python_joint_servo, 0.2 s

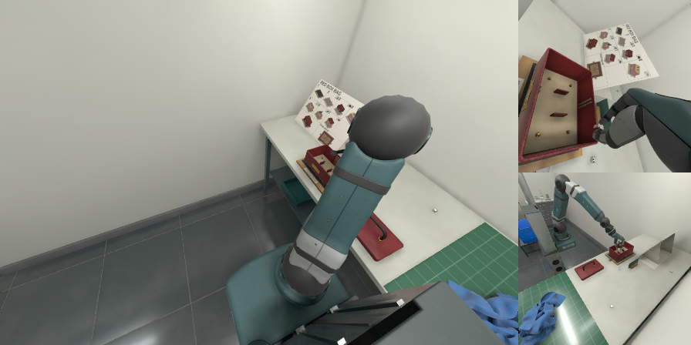R joints 56 19 115 6 -19, 371 -454 138, -11 -18 -98, 76 -65 3, 3, tips 15 35 124, 15 60 125, 7 45 63. Torso joints 563. Base. Head -23 49. Camera 12 143 712, 60 -25 -76, -39 -92 0
arm.servo_j([0.976, 0.324, 2.002, 0.109, -0.332])
arm.gripper.move(0.003)
arm.move_thumb(0.015, 0.035, 0.124)
arm.move_index(0.015, 0.060, 0.125)
arm.move_middle(0.007, 0.045, 0.063)
torso.move(0.563)
base.move(0.000, 0.000, 0.000)
head.move(-0.397, 0.859)

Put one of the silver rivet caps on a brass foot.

arm.servo_j([0.960, 0.361, 2.023, 0.048, -0.324])
arm.gripper.move(0.000)
arm.move_thumb(0.016, 0.046, 0.121)
arm.move_index(0.018, 0.051, 0.122)
